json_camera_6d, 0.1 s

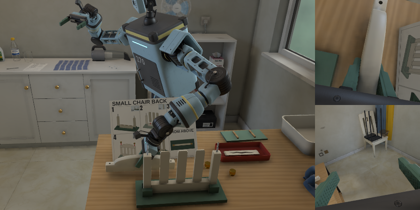R -502 -455 1542, -41 63 -66, -91 -27 30, 110. L -85 254 1192, -51 79 33, -10 -43 90, 26. Base. Camera 812, 3 -90 -43
{"right": {"position": [-0.502, -0.455, 1.542], "rotation": [-0.008, -0.729, -0.685, -0.914, -0.272, 0.300], "gripper": 0.110}, "left": {"position": [-0.085, 0.254, 1.192], "rotation": [-0.852, -0.428, -0.301, -0.099, -0.434, 0.896], "gripper": 0.026}, "base": [0.000, 0.000, 0.000]}

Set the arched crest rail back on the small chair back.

{"right": {"position": [-0.502, -0.456, 1.542], "rotation": [-0.008, -0.729, -0.685, -0.914, -0.272, 0.300], "gripper": 0.110}, "left": {"position": [-0.066, 0.218, 1.160], "rotation": [-0.852, -0.427, -0.302, -0.099, -0.435, 0.895], "gripper": 0.012}, "base": [0.000, 0.000, 0.000]}
